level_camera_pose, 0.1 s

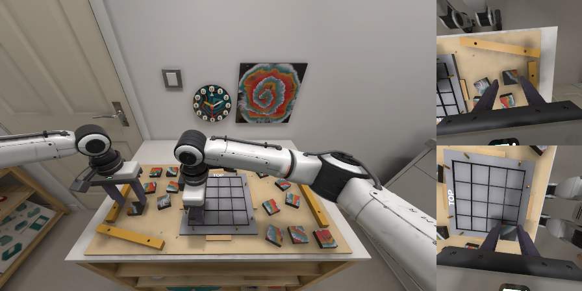R -56 453 242, 0 100 0, -2 0 -100, 45. L -294 460 278, 0 100 0, -100 0 -8, 62. Base. Head 0 38. Camera 1368, 0 61 79, 100 0 0
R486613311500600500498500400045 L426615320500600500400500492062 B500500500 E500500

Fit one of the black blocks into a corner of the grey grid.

R485614310500600500500500400037 L426616320499600500400499491062 E499500
